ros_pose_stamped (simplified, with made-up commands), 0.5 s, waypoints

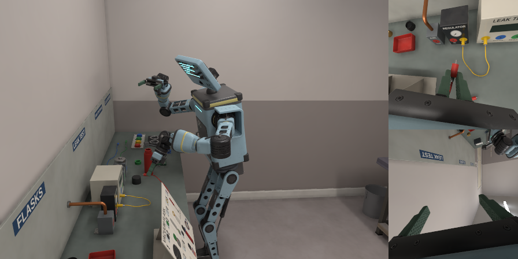R 423 -146 1396, 58 81 -7, -81 57 -11, 110. L 473 383 1035, 49 18 -85, -27 -90 -34, 13. Base. Camera 596 1825 1776, -23 -92 -32, -97 23 2
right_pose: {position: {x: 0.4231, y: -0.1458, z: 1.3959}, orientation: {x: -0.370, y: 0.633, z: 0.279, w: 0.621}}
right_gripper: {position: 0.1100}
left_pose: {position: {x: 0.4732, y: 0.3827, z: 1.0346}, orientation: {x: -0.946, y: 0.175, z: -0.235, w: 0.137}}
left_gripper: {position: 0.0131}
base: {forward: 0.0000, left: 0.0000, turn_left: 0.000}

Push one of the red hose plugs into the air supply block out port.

right_pose: {position: {x: 0.4233, y: -0.1459, z: 1.3959}, orientation: {x: -0.370, y: 0.633, z: 0.279, w: 0.621}}
left_pose: {position: {x: 0.5695, y: 0.4966, z: 0.8945}, orientation: {x: -0.931, y: 0.134, z: -0.226, w: 0.254}}
left_gripper: {position: 0.0000}
base: {forward: 0.0000, left: 0.0002, turn_left: 0.000}
